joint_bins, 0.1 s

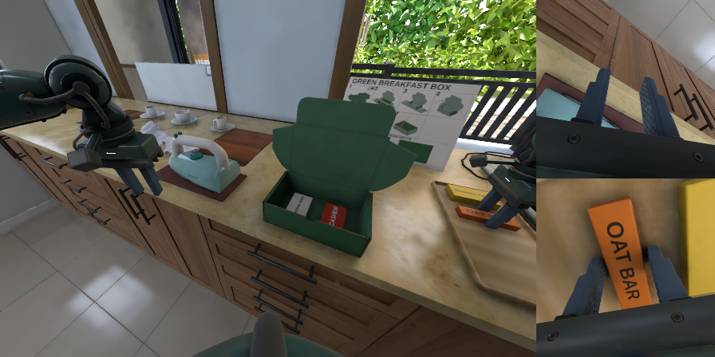R joints 103 78 -100 77 -88 94 -67, 428 -556 920, -1 1 -100, 91 -42 -1, 44. L joints 119 60 -100 112 -75 95 -130, 417 263 1017, 8 0 -100, 2 100 0, 32. Torso joints 320. Base. Head 0 36. Camera 117 0 1264, 81 0 -59, 0 -100 0

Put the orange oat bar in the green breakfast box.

128 128 128 128 128 128 128 100 128 128 128 128 128 128 128 73 128 128 128 128 128 128
